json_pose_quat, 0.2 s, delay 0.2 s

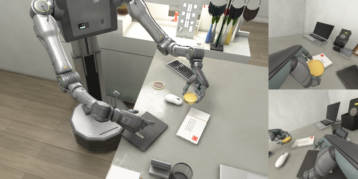R 783 15 89, -27 74 -62, 94 34 0, 62, tips 18 1 148, 18 110 149, 7 52 89, -12 48 79, -26 46 71. L 794 301 113, 18 -65 -74, -96 -27 0, 43, tips 18 -16 148, 17 -99 149, 8 -54 74, -12 -51 66, -26 -50 60. Camera 1367 -369 944, -64 35 -69, 48 88 1
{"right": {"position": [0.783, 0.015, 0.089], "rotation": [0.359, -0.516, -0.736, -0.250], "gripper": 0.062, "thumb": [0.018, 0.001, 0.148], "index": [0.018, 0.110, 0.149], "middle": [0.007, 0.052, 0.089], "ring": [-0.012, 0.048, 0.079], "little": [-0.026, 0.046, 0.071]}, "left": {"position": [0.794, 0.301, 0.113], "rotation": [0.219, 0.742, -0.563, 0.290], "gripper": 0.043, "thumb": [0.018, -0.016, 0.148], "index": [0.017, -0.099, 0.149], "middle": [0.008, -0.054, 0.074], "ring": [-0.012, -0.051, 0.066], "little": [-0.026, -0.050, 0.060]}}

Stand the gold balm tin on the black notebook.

{"right": {"little": [-0.025, 0.046, 0.071]}, "left": {"position": [0.779, 0.208, 0.058], "rotation": [0.251, 0.675, -0.642, 0.264], "gripper": 0.028, "thumb": [0.019, -0.029, 0.147], "index": [0.018, -0.087, 0.148], "middle": [0.008, -0.053, 0.075], "ring": [-0.012, -0.052, 0.067], "little": [-0.026, -0.050, 0.061]}}
